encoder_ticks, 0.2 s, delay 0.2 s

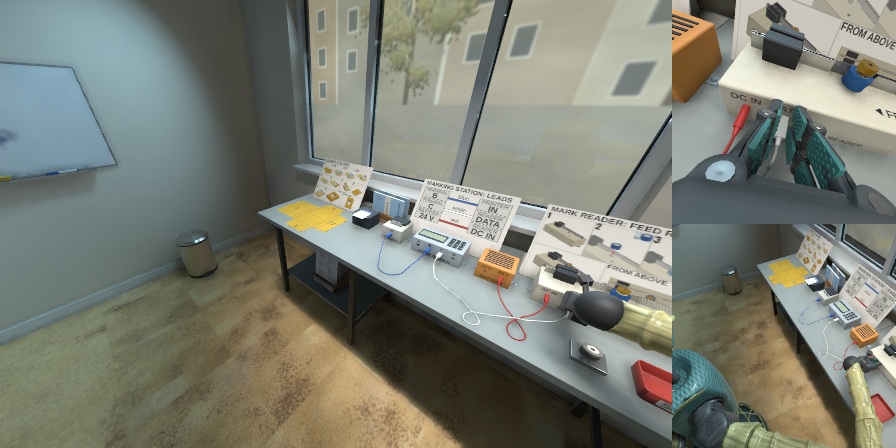R joints 103 62 62 106 32 58 89, 885 -451 68, 77 -28 -57, -34 -94 1, 16. Torso joints 497. Base. Camera 134 35 623, 81 35 -48, 39 -92 0
3225,2751,2752,3250,2416,2703,3060,16,497,0,0,2048

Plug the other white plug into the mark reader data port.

3228,2751,2751,3252,2423,2706,3054,29,497,0,0,2048
